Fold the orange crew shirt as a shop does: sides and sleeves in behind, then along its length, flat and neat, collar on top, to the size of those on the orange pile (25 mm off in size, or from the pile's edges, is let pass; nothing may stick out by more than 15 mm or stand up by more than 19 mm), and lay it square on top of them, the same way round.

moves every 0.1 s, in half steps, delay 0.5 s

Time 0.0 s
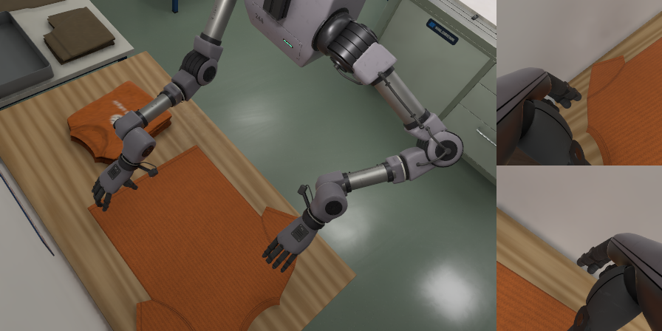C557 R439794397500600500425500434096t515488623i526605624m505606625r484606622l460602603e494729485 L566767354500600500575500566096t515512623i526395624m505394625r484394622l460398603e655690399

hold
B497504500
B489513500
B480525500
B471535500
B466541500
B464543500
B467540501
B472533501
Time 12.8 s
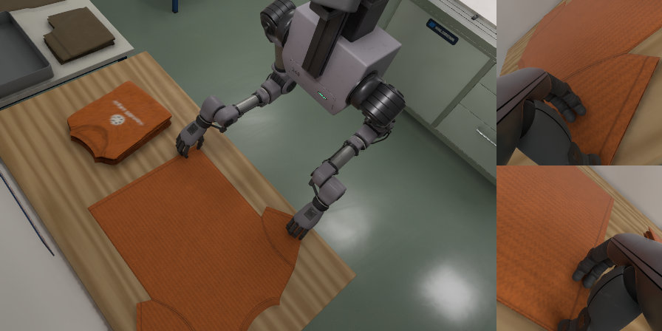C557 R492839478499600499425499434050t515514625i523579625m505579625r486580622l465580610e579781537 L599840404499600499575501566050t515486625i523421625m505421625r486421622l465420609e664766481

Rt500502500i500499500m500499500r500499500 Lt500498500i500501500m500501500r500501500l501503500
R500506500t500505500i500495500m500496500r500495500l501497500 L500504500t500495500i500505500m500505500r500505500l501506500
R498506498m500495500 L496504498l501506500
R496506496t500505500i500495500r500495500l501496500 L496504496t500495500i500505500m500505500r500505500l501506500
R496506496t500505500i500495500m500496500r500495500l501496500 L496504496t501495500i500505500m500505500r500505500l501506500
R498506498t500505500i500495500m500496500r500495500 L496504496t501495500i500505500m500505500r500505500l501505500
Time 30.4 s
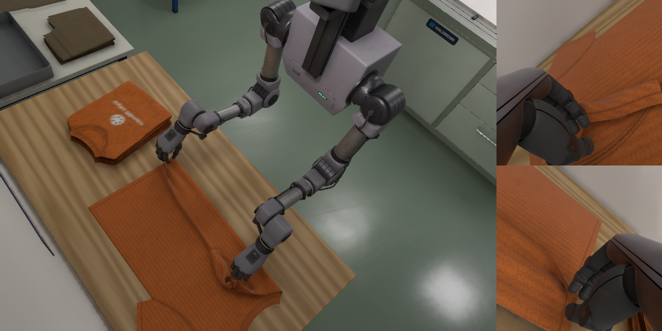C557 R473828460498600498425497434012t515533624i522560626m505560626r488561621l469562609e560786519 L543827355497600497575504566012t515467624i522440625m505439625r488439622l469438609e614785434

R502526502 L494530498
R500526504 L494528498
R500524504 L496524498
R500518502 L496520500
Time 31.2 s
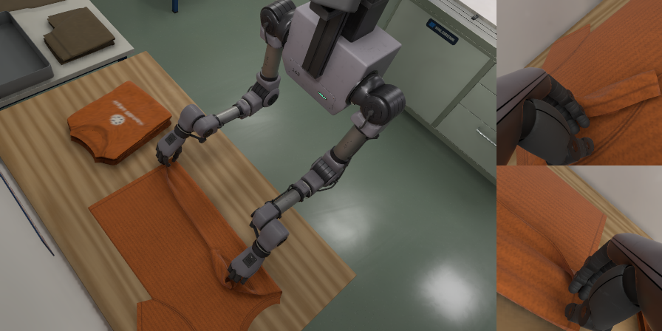C557 R473836460498600498425497434012t515533624i522560626m505560626r488561621l469562609e559786521 L542835355497600498575504566012t515467624i522440625m505439625r488439622l469438609e613784433

hold
Rt501500501
Rm500501500
Rt501501500i500501499
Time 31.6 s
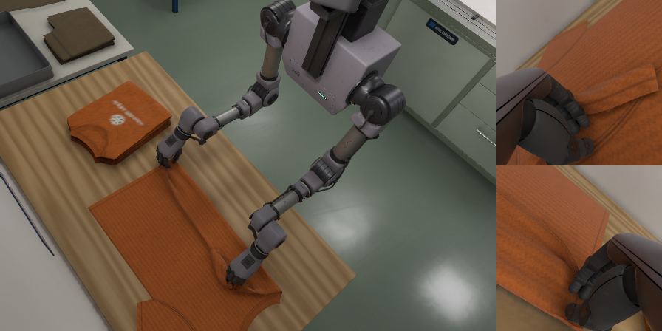C557 R473838460498600498425497434012t515533624i522560626m505560626r488561621l469562609e560786521 L541838355497600498575504566012t515467624i522440625m505439625r488439622l469438609e613784433

hold
Rm500502500l500501500 Lt500502500i500497500m500498500r500498500l500498500
R500504498t501496500i500505500m500506500r500504500l499504500 L498502498t500507500i501494500m500494500r499494500l499494500
R498504496t501491500i501507501m500510500r499507500l498507500 L496502498t501511500i501491500m500491500r499491500l498491500
R496502494t501486500i501511501m500515501r499510500l498509500 L496500496t501516500i501489500m500489500r499489500l498490500
R496502496t501482499i501514500m500517500r499511500l498510500 L496500496t501518500i501488501m500489501r499489500l498490500
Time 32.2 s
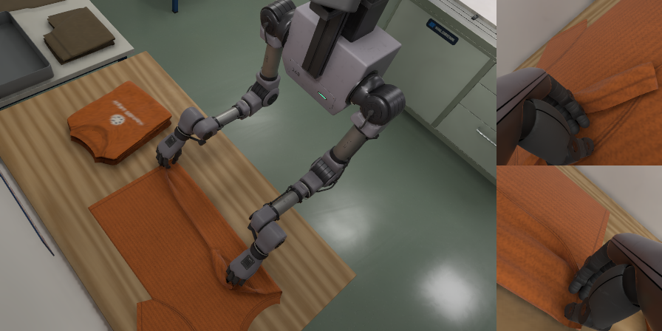C557 R473839460498600498425497434012t515533625i522560625m505560625r488561621l469562609e559786521 L541839355497600497575504566012t515467624i522440625m505439625r488439622l469438609e613784433

R496502496t500480499i502517500m500518500r499511500l498511500 L496500496t500520499i501488500m500489500r499489500l498491500
R496502496t500482499i502519499m500518499r499511500l498511500 L496500496t500520498i501489500m500489500r499489500l498490500
R496502496t499491500i502519498m500518498r499511500l498510500 L496500496t500519498i501489500m500488500r499489500l498489500
R496502496t499495501i502518498m500517498r499511500l498509500 L496500496t500518498i501489500m500488500r499489500
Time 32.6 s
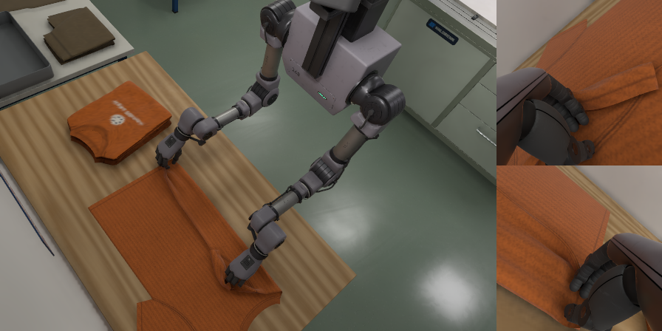C557 R472839460498600498425497434021t515529624i522565625m505566624r488566621l468567609e559786520 L541839354497600497575504566026t515474624i522433625m505433625r487432622l467431609e612784432

R494500496t499495501i501514498m500515498r499511500l498507499 L496502496t500515498i501489500m500489500r499489500l498493499
R494500496t500492501i500504501m500514499r499511500l499507498 L494502494t500510499i501489500m500489500r499489500l499493498
R494500494t500491500i500501502m500512499r499511500l498508497 L494500494t500502502i501489500m500489500r499490500l498491496
R494500494t500490500i500501503m500504502r499511500l498509497 L494498496t500498502m500489500r499491500l498490495
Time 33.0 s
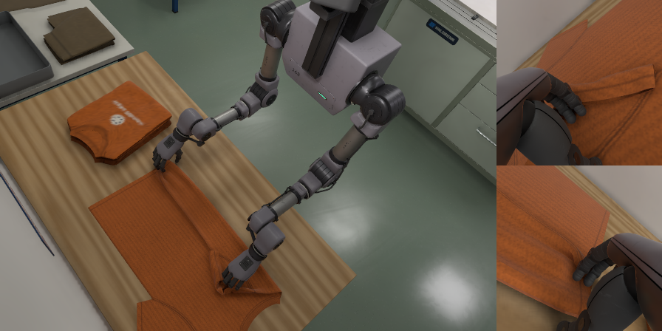C557 R471839459498600498425497434064t516507623i524585625m505587624r486580622l465580609e558786519 L540839354497600498575504566062t516496623i524419625m505419625r486418622l465418609e611784431

R496498496t500490498i501505500m500502502r499510500l498508497 L496500496t500499501i501494500m500491500r499493500
R496500496i501506499m500497503l499507497 L496500496i500495499r499494500
R496500496m500497501r500504500 L496500496l499495497
R494500496i500502500m500497501 L494500494t499500500
